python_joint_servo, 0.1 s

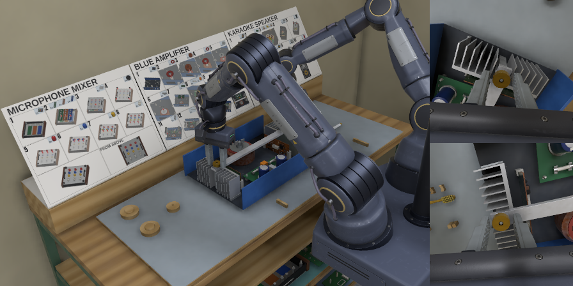R joints 2 45 21 89 -40 61 -133, 516 -124 958, 0 -1 -100, 15 99 -1, 34. L joints -5 40 -1 90 -24 54 127, 518 190 958, 0 0 -100, 95 30 0, 34. Torso joints 563. Base. Camera -377 949 1730, 65 -55 -51, -67 -74 -6
right.servo_j([0.032, 0.789, 0.365, 1.546, -0.703, 1.062, -2.324])
right.gripper.move(0.034)
left.servo_j([-0.089, 0.697, -0.019, 1.569, -0.421, 0.944, 2.214])
left.gripper.move(0.034)
torso.move(0.563)
base.move(0.000, 0.000, 0.000)

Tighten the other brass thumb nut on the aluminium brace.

right.servo_j([0.083, 0.804, 0.443, 1.547, -0.756, 1.087, -2.668])
right.gripper.move(0.000)
left.servo_j([-0.147, 0.700, -0.107, 1.566, -0.351, 0.932, 2.539])
left.gripper.move(0.000)
